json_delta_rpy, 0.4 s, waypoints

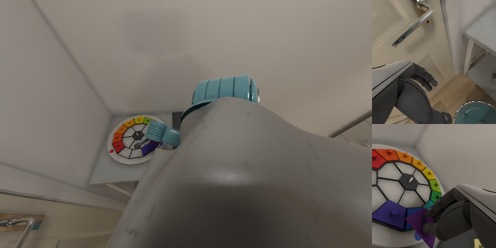R 316 -362 102, 0 0 -100, 64 -77 0, 3, tips 15 35 124, 24 56 126, 6 50 125. L 312 108 172, -37 -30 -88, -87 -22 44, 60, tips 15 -9 124, 21 -84 125, 4 -84 125. Base. Head -73 52. Camera 57 -72 672, 18 -59 -78, -96 -29 0

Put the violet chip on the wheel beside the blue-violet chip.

{"right": {"position": {"x": 79.1, "y": 72.2, "z": -12.5}, "rotation": {"roll": 0.0, "pitch": -0.3, "yaw": -1.5}, "grip": 0.00, "thumb": {"thumb_x": 1.1, "thumb_y": 8.9, "thumb_z": -2.5}, "index": {"index_x": -1.6, "index_y": -7.8, "index_z": -2.6}, "middle": {"middle_x": 0.0, "middle_y": -1.5, "middle_z": -0.6}}, "left": {"position": {"x": -0.1, "y": 0.2, "z": -0.3}, "rotation": {"roll": 0.0, "pitch": 0.1, "yaw": 0.0}, "grip": 0.63, "thumb": {"thumb_x": -0.1, "thumb_y": 0.2, "thumb_z": -0.1}, "index": {"index_x": 0.0, "index_y": -0.2, "index_z": 0.0}, "middle": {"middle_x": 0.0, "middle_y": 0.0, "middle_z": -0.1}}}
